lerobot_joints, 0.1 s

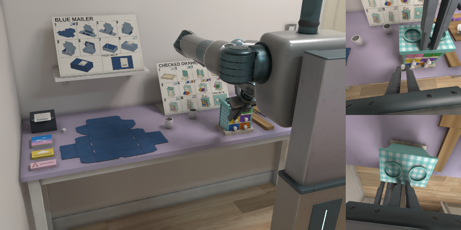R joints 79 21 -85 100 -78 97 81, 479 -36 177, -37 0 -93, 0 -100 0, 14. L joints 90 4 -126 141 -141 98 -30, 431 33 114, 60 -1 -80, 6 -100 6, 16. Torso joints 763. Base. Camera -884 783 762, 87 -30 -39, -32 -95 1
{"right_j1.pos": 79.2, "right_j2.pos": 20.6, "right_j3.pos": -84.6, "right_j4.pos": 100.2, "right_j5.pos": -78.1, "right_j6.pos": 97.1, "right_j7.pos": 80.5, "right_grip.pos": 11, "left_j1.pos": 90.3, "left_j2.pos": 4.1, "left_j3.pos": -125.8, "left_j4.pos": 141.0, "left_j5.pos": -141.2, "left_j6.pos": 98.2, "left_j7.pos": -29.9, "left_grip.pos": 12, "t1.pos": 762.6, "forward.pos": 0.0, "left.pos": 0.0, "turn_left.pos": 0.0}

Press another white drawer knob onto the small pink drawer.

{"right_j1.pos": 77.9, "right_j2.pos": 20.8, "right_j3.pos": -85.5, "right_j4.pos": 100.0, "right_j5.pos": -79.5, "right_j6.pos": 96.1, "right_j7.pos": 80.0, "right_grip.pos": 11, "left_j1.pos": 90.5, "left_j2.pos": -4.7, "left_j3.pos": -126.9, "left_j4.pos": 138.3, "left_j5.pos": -140.8, "left_j6.pos": 104.4, "left_j7.pos": -28.2, "left_grip.pos": 0, "t1.pos": 763.6, "forward.pos": -0.1, "left.pos": 0.0, "turn_left.pos": 0.0}
